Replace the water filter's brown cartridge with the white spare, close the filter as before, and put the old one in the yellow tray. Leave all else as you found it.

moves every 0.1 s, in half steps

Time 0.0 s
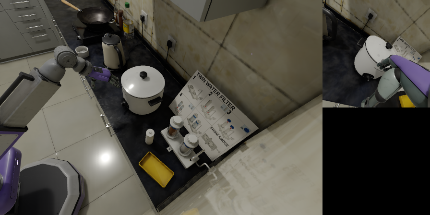C555 R444647382500600500594500535093t515490622i521603619m504605623r487605619l472601598e404609353

R500498498
hold
Ri501500500r500493502l500498501
Ri502500500m501500500r500464501l501481507
Rm502500500r501442485l504457503
Ri502500500m502500500r503438464l509439482
Rr504460461l509450468
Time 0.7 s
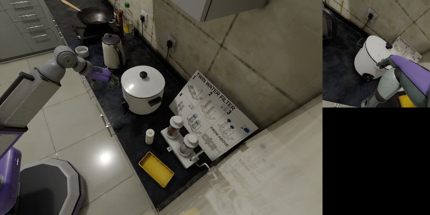C555 R444647382500600500594500535093t515490622i523603619m506605623r488549608l475560603e404609354

Rr503482471l507473470
Rr501495487l503492483
hold
R498496498r500499498
R498490498r500500498l501500498e500492500
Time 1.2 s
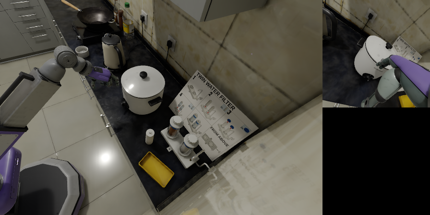C555 R444647382500600500594500535093t515490622i524603619m506605623r491531580l481533572e404609354

R498482496
R500474496l501500499e502478500
R500468498e502472502
R500458498e502462502
R498454498e500456500
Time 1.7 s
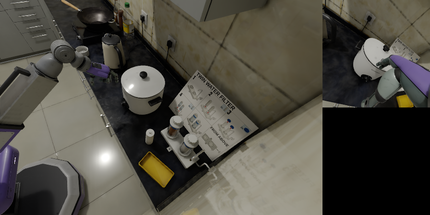C555 R444640382500600500594500535093t515490622i524603619m506605623r491531578l482532571e404602354

R498446498e500450500
R500444498e502448502
R500448498e502452502
R500452496e500454500
R498454496e498456500
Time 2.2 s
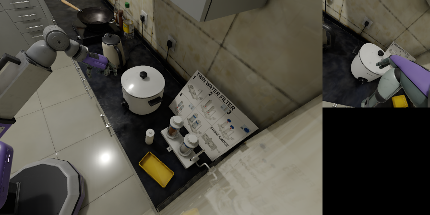C555 R444627382500600500594500535093t515490622i524603619m506605623r491531578l482532571e404590354

R498454496e500456500
R498450498e500452500
R500448498e502452502
R500448498e502452502
R500454498e500456502
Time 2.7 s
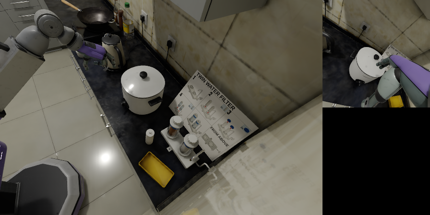C555 R444615382500600500594500535093t515490622i524603619m506605623r491531578l482532571e404578354

R498456498e500458500
R498454496e500456500
R500450496e500452500
R500448496e500450500
R500448498e500450502
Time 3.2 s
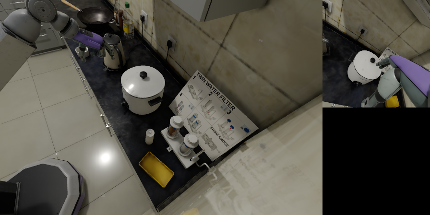C555 R444603382500600500594500535093t515490622i524603619m506605623r491531578l482532571e404566353

R498448498e500452502
R498452498e500454500
R498454496e500456500
R500452496e500454500
R500448498e502452502
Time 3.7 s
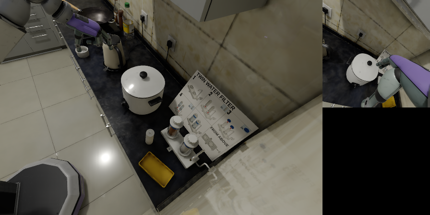C555 R444591382500600500594500535093t515490622i524603619m506605623r491531578l482532571e404554353

R500448498e502452502
R498454498e500456500
R498454496e500458500
R498458496e500460500
R500454496e500456500
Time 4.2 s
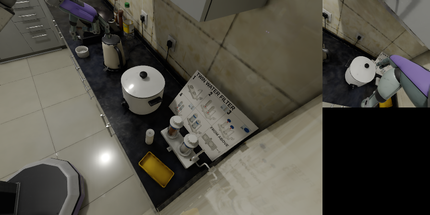C555 R444579382500600500594500535093t515490622i524603619m506605623r491531578l482532571e404542353

R500452498e502454500
R500452498e500454502
R498454498e500456500
R498456496e500458500
R498458496e500460500
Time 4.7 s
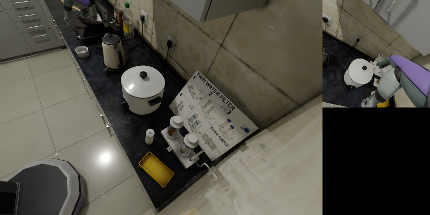C555 R444568382500600500594500535093t515490622i524603619m506605623r491531578l482532571e404531354

R500464496e500464500
R500472496
R500478496e500480500
hold
hold
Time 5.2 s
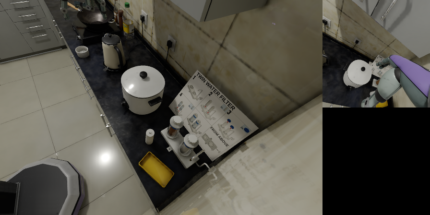C555 R444562382500600500594500535093t515490622i524603619m506605623r491531578l482532571e404525353

hold
hold
E499502
R498496498 E489518
E473544
E460567
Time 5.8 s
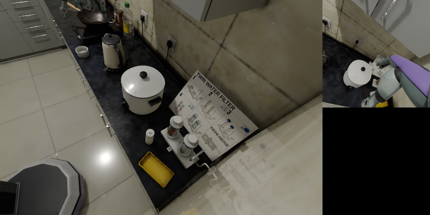C555 R444562382500600500594500535093t515490622i524603619m506605623r491531578l482532571e404525353

E457572
E467554
hold
hold
hold
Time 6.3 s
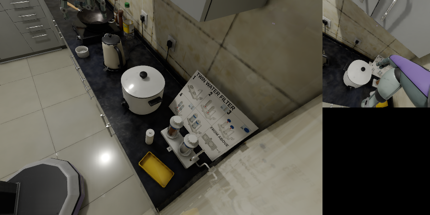C555 R444562382500600500594500535093t515490622i524603619m506605623r491531578l482532571e404525353

hold
hold
hold
R511510480500510500500t500501500m500499500
R521524462500520500500t500505500i500496501m500496500
R533538445500530500500t500508500i500493502m500492500
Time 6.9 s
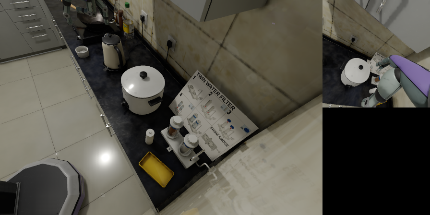C555 R447565377500600500597500526093t515493622i524601620m506603623r491531578l482532570e405527352

R535546437500536500500t500510500i500491503m500490500
R534548433500538500500t500511500i500493502m500489500
R534546431500540500500t500511500i500493502m500489500
R532546429500540500500t500510500i500492501m500489500
R530546429500540498500t500503500i500491501m500495500
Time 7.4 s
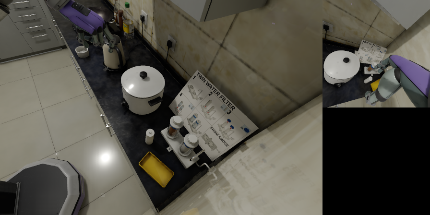C555 R456578361499600501600501492064t515508622i524589623m506586623r491531578l482532570e410537345

R527546428498538498500m500496500
R525546428498538500500t500499500
R525546428500540500500t500501500
R526544430500540500500t500503500
R527546428498540500500t500507499i499496500m500496499r500500498l501500499
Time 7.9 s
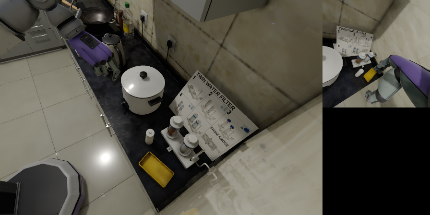C555 R463590343500600501591501459059t515510622i524584623m506584623r491531578l482532570e416548338

R528546430498538500500t500501500i499500500m501500500r500500499l501500500
R530546429498538500500t500501500m500501500
R530546429500540498500i500502500
R532546431500540498500m500501500
R532546431498540500500
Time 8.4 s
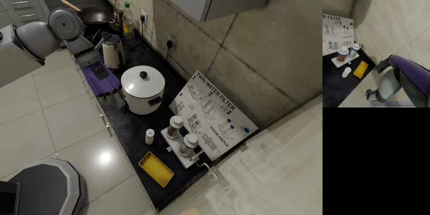C555 R471602326500600501571500430057t515512622i523584623m506584623r491532578l482532570e426559331

R534546433498538500500t500499500
R536546432500538500500
R535548435500538500500
R535546435500538500500
R535546435498538500500
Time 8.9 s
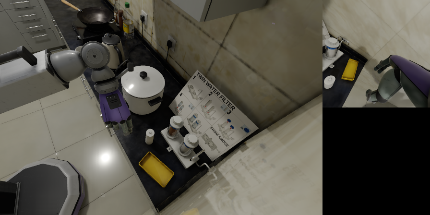C555 R481615310500600501544501410058t515511622i523584623m506584623r491532578l482532570e441569324

R535546435498540500500
R534546433500540500500
R534546433500538498500
R530546431500538500500
R530546431500538500500
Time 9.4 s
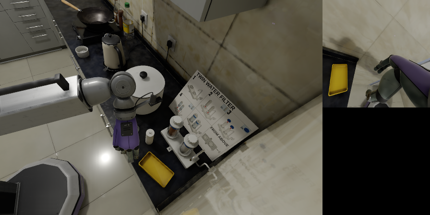C555 R489628293500600501511501401058t515511622i523584623m506584623r491532578l482532570e457579314

R528546430500540500500
R526544430498538500500
R519538440498532500500
R514528453500522500500
R506514475500512500500
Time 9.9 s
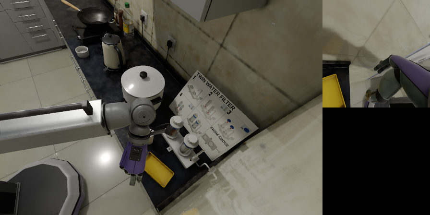C555 R495638278500600500483500401058t515511622i523584623m506584623r491532578l482532570e471589302

hold
R498498498
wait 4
R498496498
hold
hold
hold
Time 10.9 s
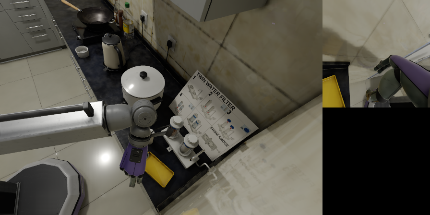C555 R495638278500600500483500402058t515511622i523584623m506584623r491532578l482532570e472589301

B502501500
B509506500
B519512500
B529518500
B539524500
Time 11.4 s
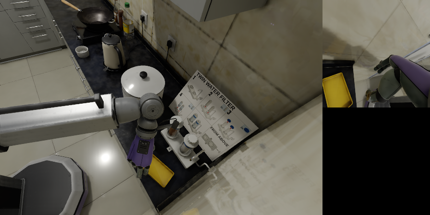C555 R502637286500600500483500402058t515511622i523584623m506584623r491532578l482532570e477589307

B546529500
B551532500
B554534499
B556535499
B556535500
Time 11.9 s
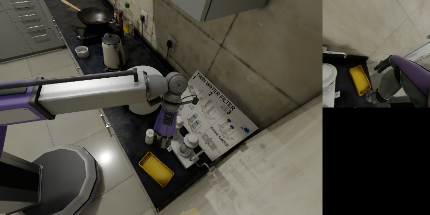C555 R522637313500600500483500402058t515511622i523584623m506584623r491532578l482532570e497589333

B554534500
R498498498 B548531500
B542527500
B535522500
B525516500
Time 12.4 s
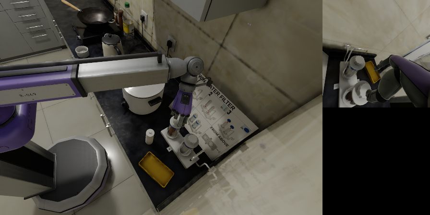C555 R539638335500600500483500402058t515511622i523584623m506584623r491532578l482532570e514589356

B515509500
hold
hold
hold
hold
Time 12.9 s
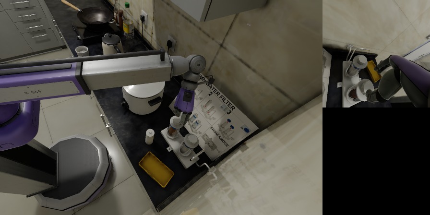C555 R540637336500600500483500402058t515511622i523584623m506584623r491532578l482532570e517589359

R487516508500502500500t500501500i500501500m500499500
R474532513500504500500t500504500i500497500m500497500
R476548513500506500500t500506500i500499500
R487556506t501520496i500491500m500490498r500499497l501500498
R494550501t500501500i501500500m500499500r500499500l500500501
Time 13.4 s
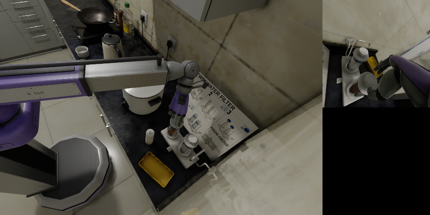C555 R537648339500600500480500402041t516522621i523580623m506578622r491531577l482532569e514597361

R496538499500502500500t500501500i500499500m500498500l500500501
R498518498t500501500i500498500m500497500r500500498l501500499
Rt500507499i499496500r500499496l501500497
R498498498t500495501i500501500m500503501r500501500l501500501
Rt499492501i500502500m500505501
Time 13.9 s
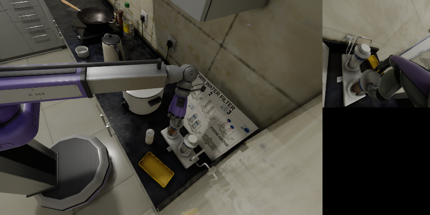C555 R536652339500600500479500402043t515520622i523579623m506577623r492531576l482532569e514601361

Rt499491501l500501502
Rt500501500i500501500m500498500r500500501l500501501
Rt500505500i500499500m500495500
Rt500505500m500494500
Rt500503500m500494500
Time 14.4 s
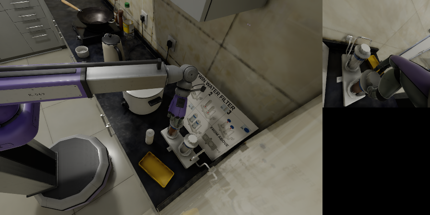C555 R536652339500600500479500402043t515519622i523579623m506575623r492531578l482533570e514601361

Ri500498500m500494500
Rm500494500
Rt500503500m500499500
Rt500504500i500497500
Rt500505500i500494500
Rt500500499i500493500
Ri500492500
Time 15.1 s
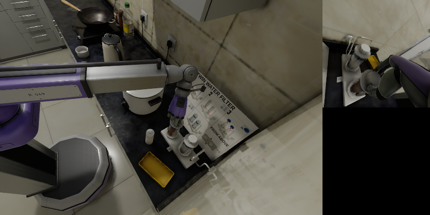C555 R536652339500600500479500402038t515520622i524573624m506573623r492531578l482533570e514601361

Rt501516496i500490499m500490497r500499498l501500499
Rt503534488i498483496m499482494r500499496l501499496
Rt506546478i497476493m499476490l502499496
R500498500502496500500t505539483i498479494m499481492r500499496l502499496
R498498498502460500500t504533487i498482496m500483494r500499496l502500496
R498498498502420500500t504535485i498480495m499482493r500499496l501499496
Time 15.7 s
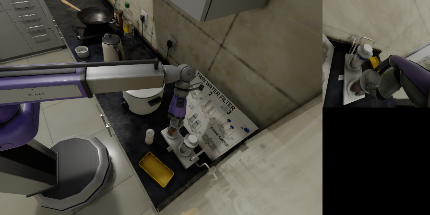C555 R536652339499600501496501400033t519524622i524573623m506570623r492530573l484531564e512601361

R500498498500394498500t502539482i497477495m500480492r500499496l501499496
R502498500500388498500t499543478i498474493m500479491r500499496l500499496
R502498500500386498500t499544477i498473492m501479490r500499496
R500498502502388498500t500544477m500478490r500499496l500500497
R498498502502390498500i496474493r500499496
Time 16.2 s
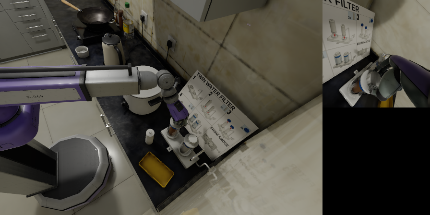C555 R537652338499600500580501441032t513524622i525572623m506571623r492528568l483530559e489601350

R498498500502392498500
R496498499502390498500t508543477m500475489r500500497l500501499
R496498499502390500500
R498498498502390500500
R498498500502390500500r500501497
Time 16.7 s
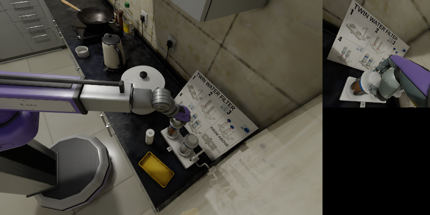C555 R537651338500600499595501532032t514524622i523573623m504571623r492528565l483531557e485601329

R498498500502388502500
R498498500502388502500
R496498501502388502500
R496498501502388500500
R496498501502388502500
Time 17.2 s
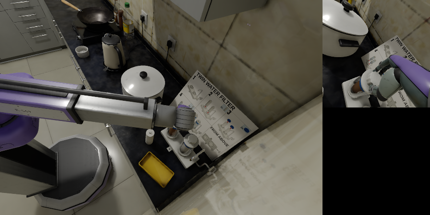C555 R537651338501600500526500597032t513524622i523572623m504571623r492529564l483531556e505601313

R496498501500388502500
R496498501500390502500
R496498501500394502500
R496498501500428502500
hold
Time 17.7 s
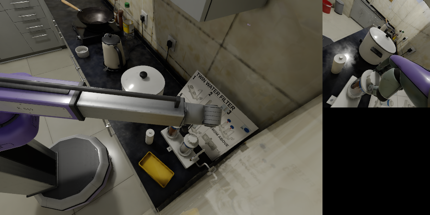C555 R537651338500600501449499586032t514524622i523572623m504570623r492529564l483531556e528601317

hold
hold
Rt503527491i499486497m501487495r500500499
Rt500503500i500499500m500499500r500500499
R496498501500504500500t500499500i500501500m500501500r499500500
R498498498500508500500r499500500
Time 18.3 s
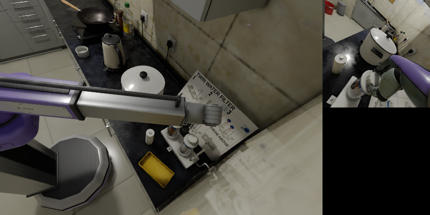C555 R537651339500600501449499586036t513521622i523573623m504571623r492529564l483531556e529601317

R498498498498518500500t501501499i500501500m500501500r500500499
R498498498498528500500t501500500i500501500m500501500r500500499
R498498498500548500500t501497500i499505500m500504500
R498498498500568498500t502493500i500507500m501508500r500501505l500499505
R498500498500590498500t502495500i500505500r500501506l500499507
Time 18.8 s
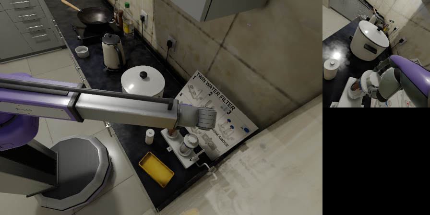C555 R537651339499600500479500598044t514518622i523578623m504576623r492529565l483531557e521601314

R498498498500602498500t501498500i501501500m502503500l500500506
R498498498500608500500t500501500r499500506l500501508
R498498498500608498500t500502500r499500505
R498498500500610498500i500499500r499500505l500501506
R498498500500610498500r500501503l500502504
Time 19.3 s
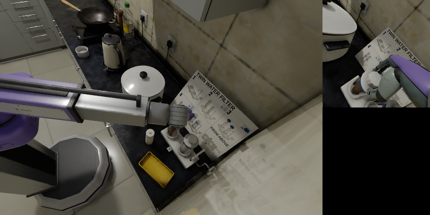C555 R537651338498600500565501576047t515517622i524579623m506579623r491530576l482531567e497601316

R498496498500610498500r500501502l500501502
R498496500497608496500r500501501l500501502
R498496500497606496500
R498498500498608498500
R500498500498608498500
